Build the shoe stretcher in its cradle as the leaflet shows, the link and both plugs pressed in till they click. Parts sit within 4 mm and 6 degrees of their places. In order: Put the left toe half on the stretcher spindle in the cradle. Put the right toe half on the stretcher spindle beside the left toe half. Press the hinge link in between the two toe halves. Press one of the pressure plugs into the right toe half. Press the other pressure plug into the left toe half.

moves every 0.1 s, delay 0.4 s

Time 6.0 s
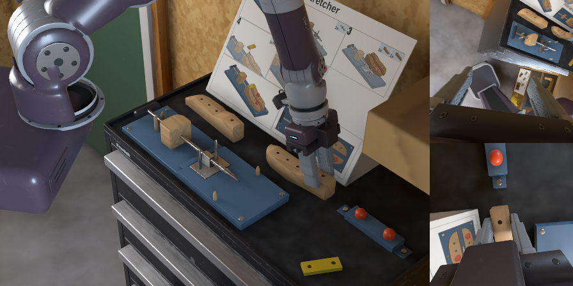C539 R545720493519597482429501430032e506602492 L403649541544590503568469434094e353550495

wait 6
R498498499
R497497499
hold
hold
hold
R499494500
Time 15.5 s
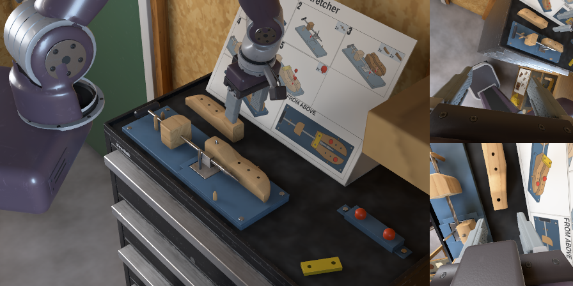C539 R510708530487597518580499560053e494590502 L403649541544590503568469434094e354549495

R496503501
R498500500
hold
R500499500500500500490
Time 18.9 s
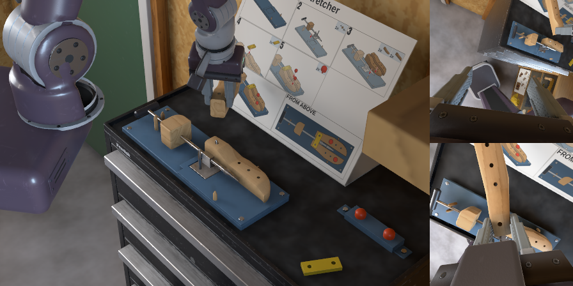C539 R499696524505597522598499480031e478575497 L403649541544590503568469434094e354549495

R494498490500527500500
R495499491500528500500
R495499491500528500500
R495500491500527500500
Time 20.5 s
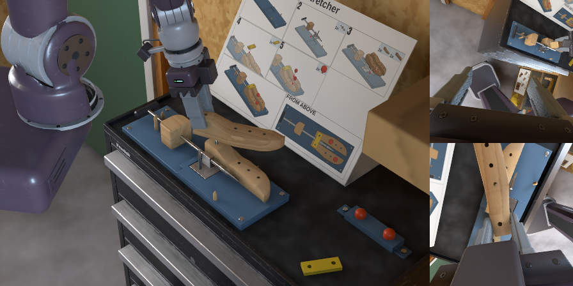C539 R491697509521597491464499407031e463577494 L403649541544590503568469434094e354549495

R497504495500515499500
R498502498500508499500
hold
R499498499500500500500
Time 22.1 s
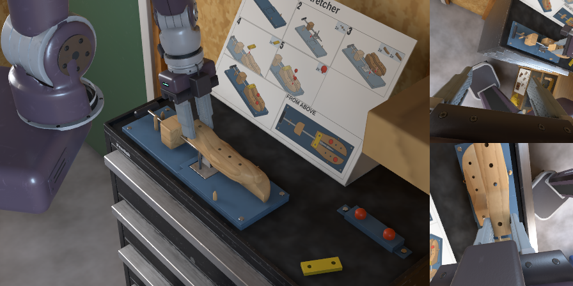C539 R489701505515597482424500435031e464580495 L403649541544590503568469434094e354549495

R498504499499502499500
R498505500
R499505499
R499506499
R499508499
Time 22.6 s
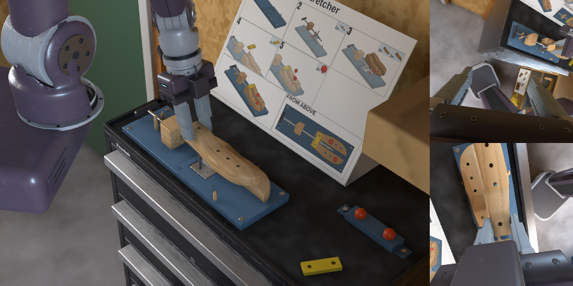C539 R488701505515597481423500437031e464581496 L403649541544590503568469434094e354549495

R499511499
R499514499
R499515499
R499515499
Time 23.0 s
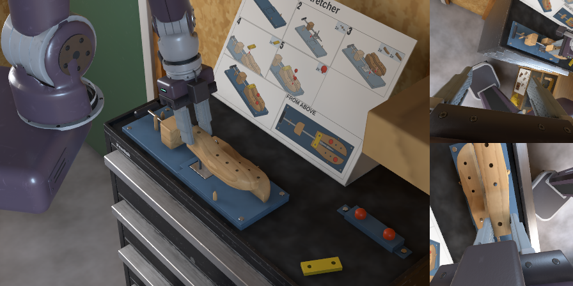C539 R488704505515597481422500438031e464584497 L403649541544590503568469434094e354549495

R499513499
R499510499
R499506499
R499503499
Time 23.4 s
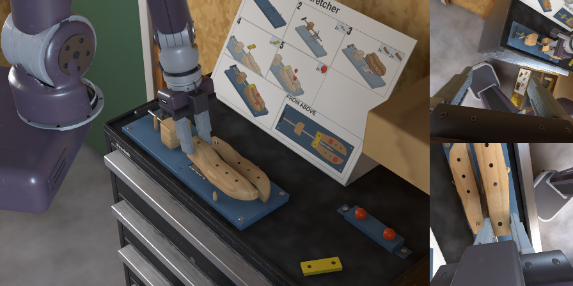C539 R488711505515597481422500438031e465589499 L403649541544590503568469434094e354549495

R499501499
hold
hold
hold
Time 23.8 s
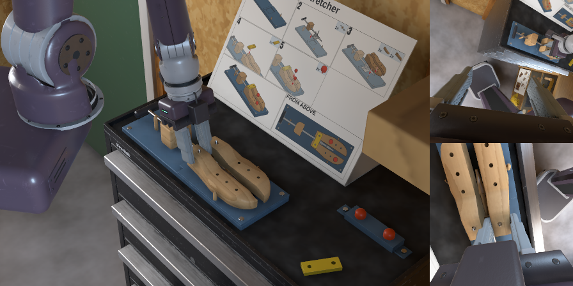C539 R488715505515597481422500438031e466594500 L403649541544590503568469434094e354549495

R499500500501500500510
R499500500501500500505
hold
hold
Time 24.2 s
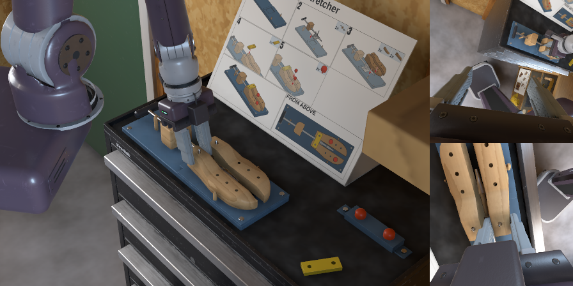C539 R488716505516597481422500438031e466594500 L403649541544590503568469434094e354549495

hold
hold
R499494499
R499487499e502488501 Le500500499
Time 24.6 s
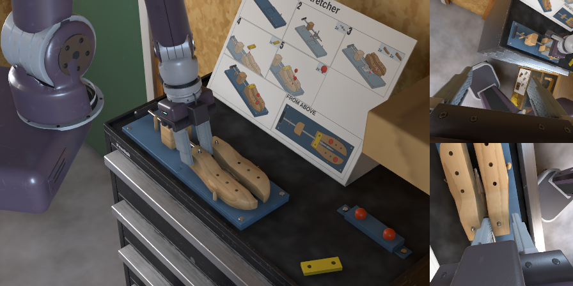C539 R488716505516597481422501438036e466594499 L403649541544590503568469434094e354549495

R500480499e499482499
R501477498
R504478493500497501500
R510481485501493502503
R517488475502487502500
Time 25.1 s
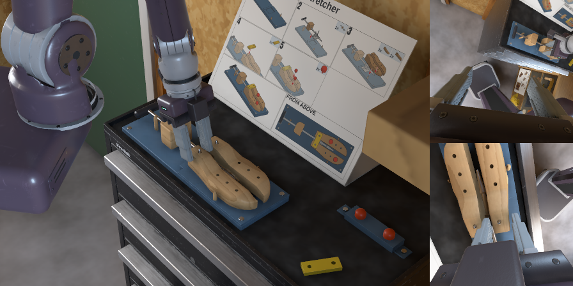C539 R488713505516597482422501438036e466592499 L403649541544590503568469434094e354549495

R523496467502483502500
R526501463501482502500
R527503462500482501504
R527503461500481500500
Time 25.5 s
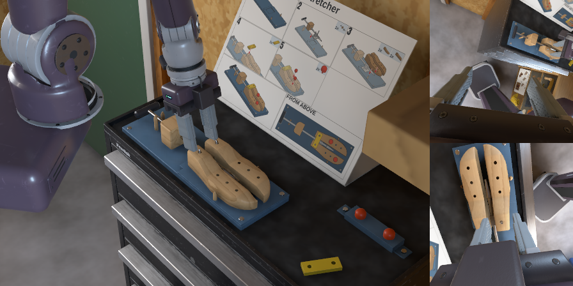C539 R491704501515598484427501432039e466583495 L403649541544590503568469434094e354549495

R527504461499481499500
R528504462499481497500
R528504462499481496500
R527504462498481495500
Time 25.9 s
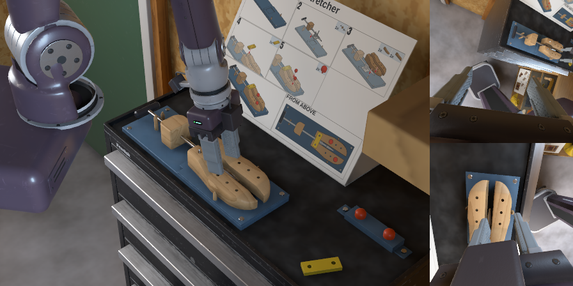C539 R502705485515598491447500415043e474582483 L403648541544590503568469434094e354549495

R528504462498481495503
R528504463498482494500
R529504464499483492500
R529504466499483491500
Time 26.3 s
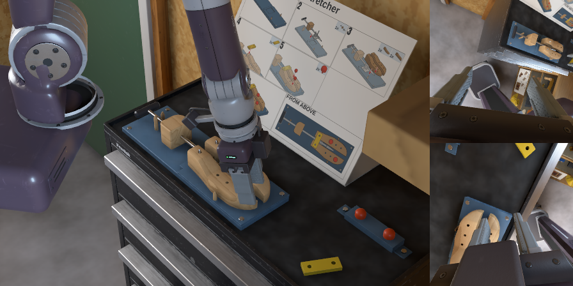C539 R514707469520598496474501404043e480585470 L403648541544590503568469434094e354549495

R528505468499483492500
R524507476500487493500e500521483 Le500501500
R519509484500492494500
R510506492499496496500
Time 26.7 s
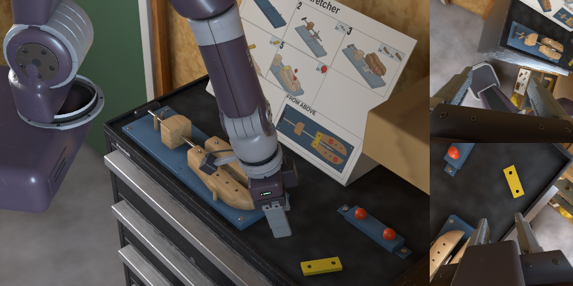C539 R527710453529596501500501400046e482590459 L403648541544590503568469434094e354549495

hold
hold
R499499500500500500500
hold
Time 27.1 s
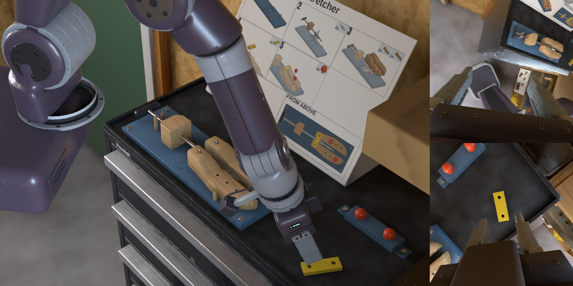C539 R536713444536593507517501402046e483598451 L403648541544590503568469434094e354549495

hold
hold
hold
R499498502
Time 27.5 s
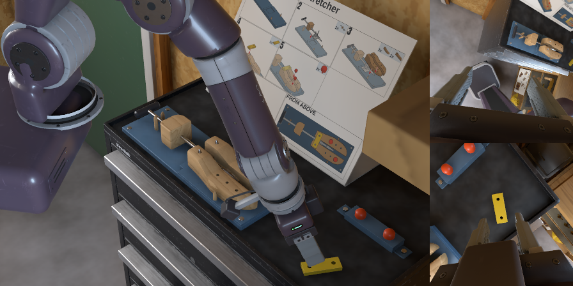C539 R536713444537593507518500402046e482599450 L403649541544590503568469434094e354549495

hold
hold
hold
R507511503
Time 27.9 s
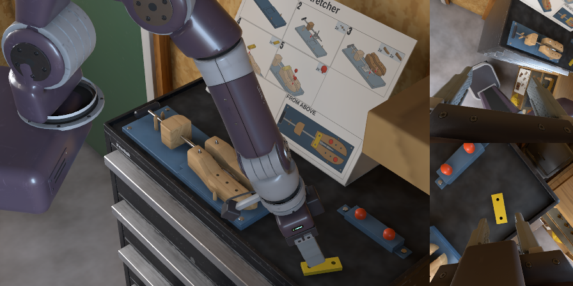C539 R536713444537593507518500402046e483600450 L403648541544590503568469434094e354549495

R514523505
R515525504
R512521503500500499500
R508514503
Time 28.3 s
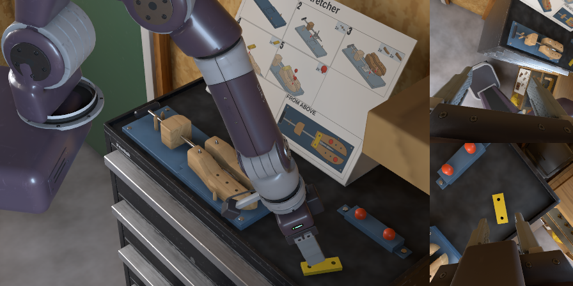C539 R536713444537593507518500402046e483599450 L403648541544590503568469434094e354549495

R504508502
hold
hold
hold
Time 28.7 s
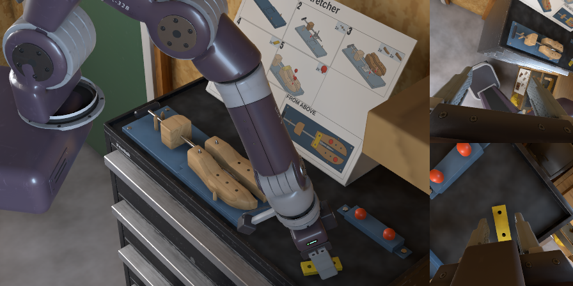C539 R543724446537593507518500402046e489609451 L403648541544590503568469434094e354549495

R500499500500500500489
hold
hold
hold
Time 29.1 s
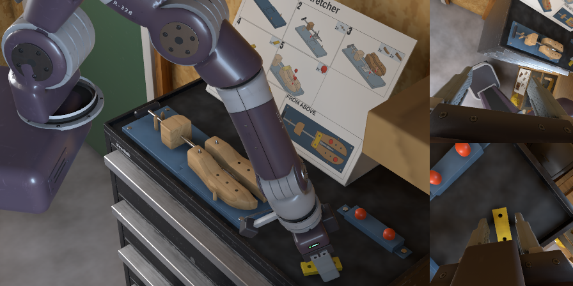C539 R544725446537593507518500402046e490612451 L403648541544590503568469434094e354549495

R498499500500500500465
hold
hold
hold
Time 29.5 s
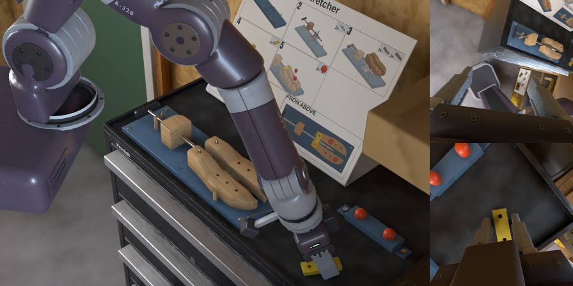C539 R544725446537593507518500402035e490612451 L403648541544590503568469434094e354549495

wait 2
R499495500
R498489501
R492480505500498500500
R484473510500496500500
R474473518500494500500
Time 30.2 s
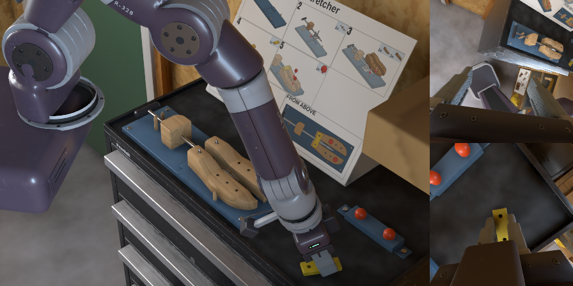C539 R544725446537593507518500402022e490612451 L403648541544590503568469434094e354549495

R466476527500493500500
R463481533500491500500e474478516 Le500501500
R464485537501490500500e477481516
R467488540501489501500e481483517 Le499502498
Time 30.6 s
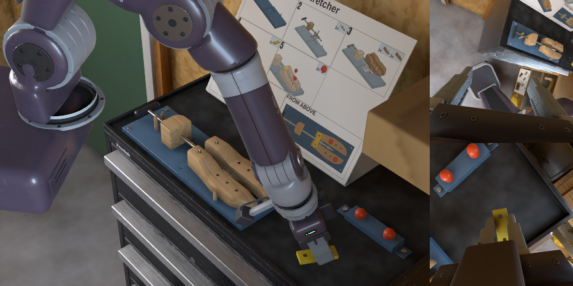C539 R541718448537593508521500402022e486604452 L403649541544590503568470434094e354549495

R470489542501489501500e483485518
R471490545501488500500e487486518 Le500501500
R473491546501488500500e493486519 Le500500500
R473493546500488500500e497487520 Le500502499
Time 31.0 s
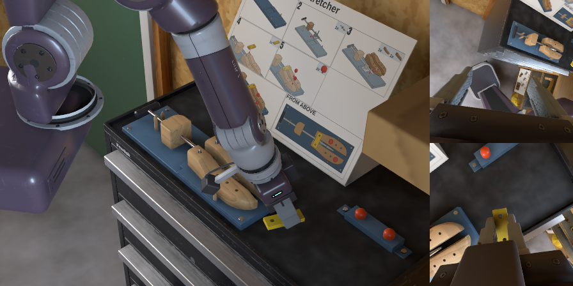C539 R526709461537592512532499405022e474595459 L403648541544590503568469434094e354549495

R473493546500488500500e497489521
R472495544501489500500e497490521 Le501499501
R472497541501490501500e497493520
R477502532501491501500e498498517
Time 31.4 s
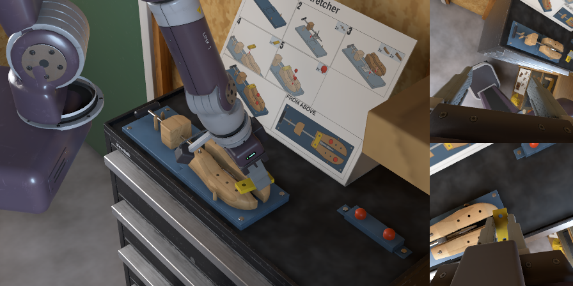C539 R515705480534592517547499412022e467589467 L403649541544590503568469434094e354549495

R484505522501494500500e502502513
R491504511501497500500e504502508
Re502500503
hold
